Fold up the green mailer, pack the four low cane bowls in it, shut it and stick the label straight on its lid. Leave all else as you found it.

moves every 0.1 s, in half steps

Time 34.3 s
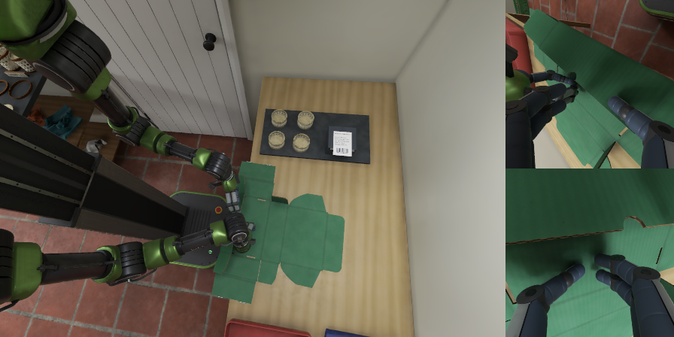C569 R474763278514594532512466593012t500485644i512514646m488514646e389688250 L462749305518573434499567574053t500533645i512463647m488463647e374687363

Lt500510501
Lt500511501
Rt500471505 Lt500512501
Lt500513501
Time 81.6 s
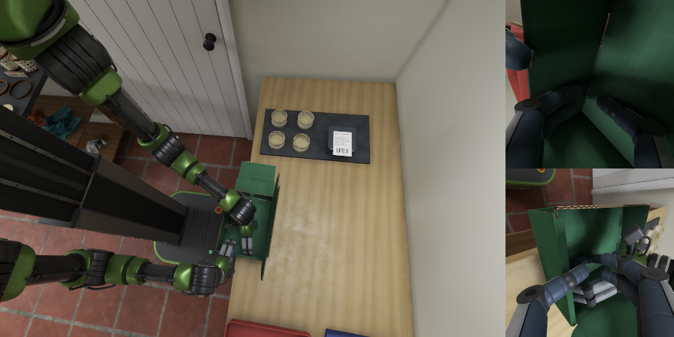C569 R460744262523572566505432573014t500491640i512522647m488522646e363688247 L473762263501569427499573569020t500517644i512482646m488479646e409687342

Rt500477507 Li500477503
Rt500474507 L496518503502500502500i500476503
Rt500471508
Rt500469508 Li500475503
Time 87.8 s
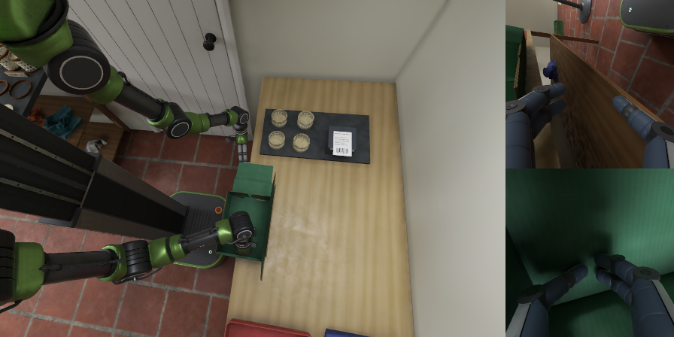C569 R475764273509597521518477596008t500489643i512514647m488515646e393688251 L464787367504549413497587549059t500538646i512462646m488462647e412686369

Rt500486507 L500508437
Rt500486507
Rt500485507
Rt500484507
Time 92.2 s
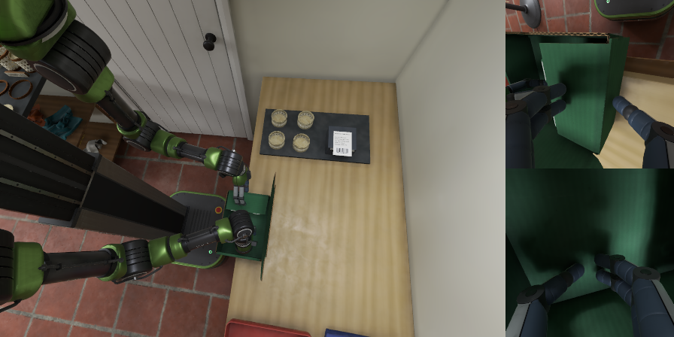C569 R475763274510597521518477596013t500485645i512514647m488515646e394688251 L469747314503586449521549584059t500538646i512462647m488462646e384689358

hold
hold
hold
L503514493513498494500t500496500i500505500m500504500
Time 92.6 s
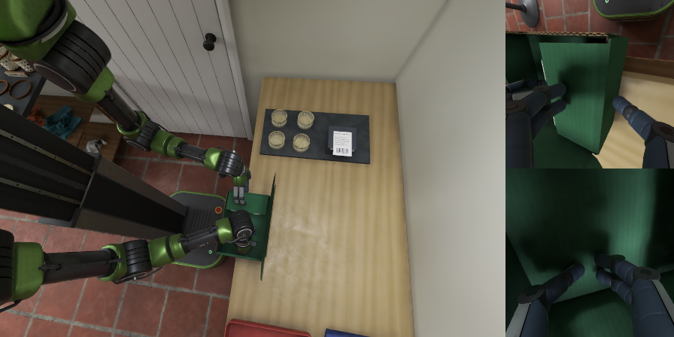C569 R475763274510597521518477596012t500485645i512514647m488515646e393688251 L469748314504586450521549585059t500538646i512462647m488462646e384689358

L500526490526494488500t500495500m500505500
L498536490536492484500t500495500m500505500
L497540494538492486500t500495500i500501500m500505500
L496540501537492490500t500495500i500499500m500505500
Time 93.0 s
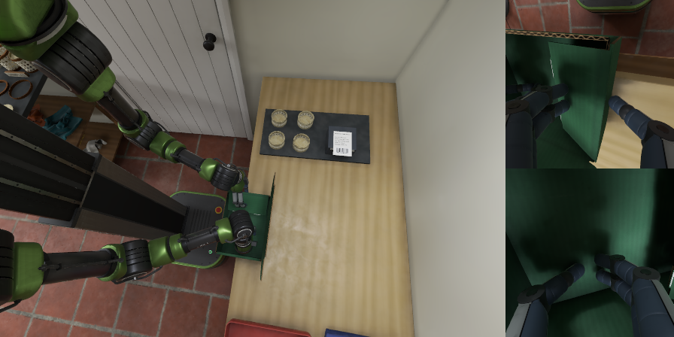C569 R475763274510597521518477596012t500485645i512514647m488515646e393688251 L469753314513594467521530593049t500532646i512464647m488468647e385689359

L497540505533494493500t500494500m500505500
Rt500477505 L496540513530494495500t500494500m500501500
L497540519526496496500t500494500
L498536525522496499500t500494500
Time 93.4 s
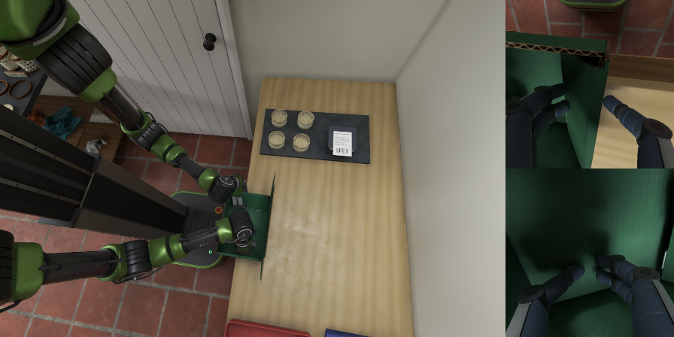C569 R475763274510597521518477596012t500485645i512514647m488515646e393688251 L468759316517597483518513597042t500525646i512464647m488468647e387689359

L500532526518496499500t500494500m500501500
Rt500476505 L501520518t500494500m500501500
L501508508t500494500m500501500
L502498498t500494500m500501500
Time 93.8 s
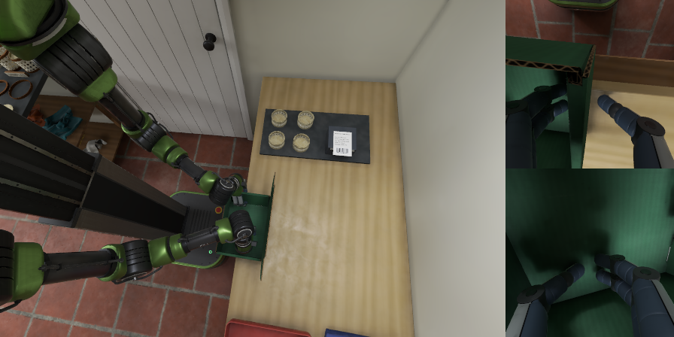C569 R475763274510597522518477596012t500485645i512514647m488515646e393688251 L468762319518598490517507598036t500518646i512464647m488466647e388689358

L501494496t500494500m500501500
L501494494t500494500
L501492494t500494500m500501500
L503492493t500494500m500501500
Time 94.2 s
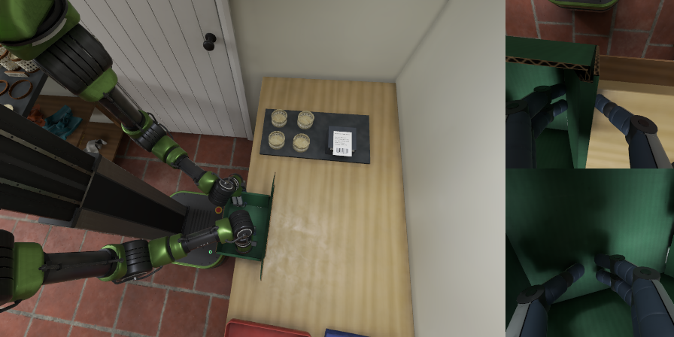C569 R475763274510597522518477596013t500485645i512514647m488515646e393688251 L467760318518598490517507598031t500512646i512463647m488465647e388689358

L503492493t500498499
Lt500488494i500510498m500510498
Lt500478487i500519496m500519496
Lt500471482i500523494m500523493
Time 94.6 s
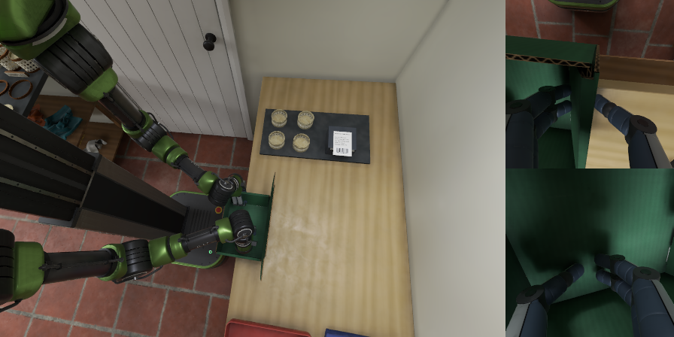C569 R475763274509597521518477596013t500484645i512514647m488515646e393688251 L467760318517598490517507598020t500510645i512472645m488473646e388689358

Li500516496m500517495
Rt500478505 Lt500471483i500515497m500516496
hold
L503494493
L503490493
Rt500479505 L503490495
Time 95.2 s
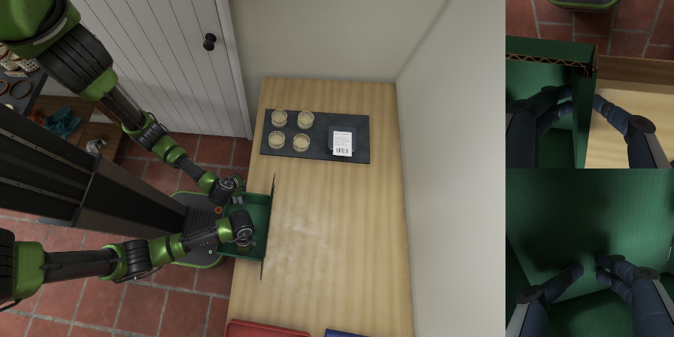C569 R475763274509597521518477596013t500484645i512514647m488515646e393688251 L467760318517598490517507598019t500508645i512472646m488473646e388689358

Rt500479506
L503490493
Rt500479506
Rt500479506
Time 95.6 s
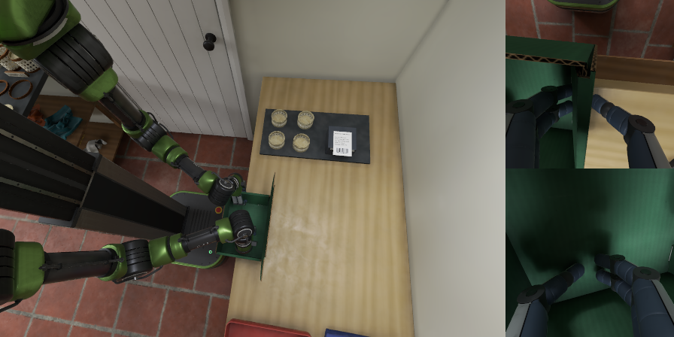C569 R475763274509597521518477596012t500485645i512514647m488515646e393688251 L467759319517598490517507598018t500508645i512472646m488473646e388689358

hold
hold
L503488493
L503486495
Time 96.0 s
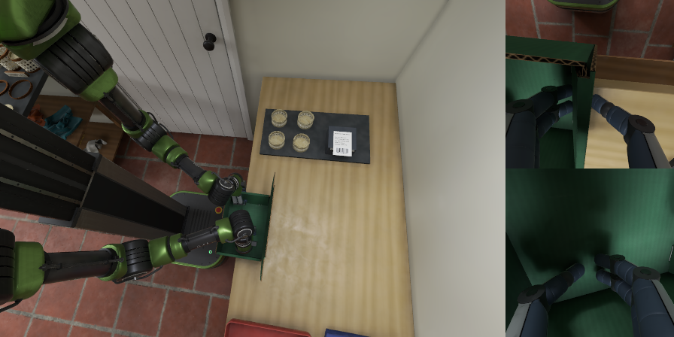C569 R475763274509597521518477596012t500485645i512514647m488515646e393688251 L467759319517598490517507598018t500508645i512472646m488474646e388689358

L503486495
hold
hold
Rt500478505
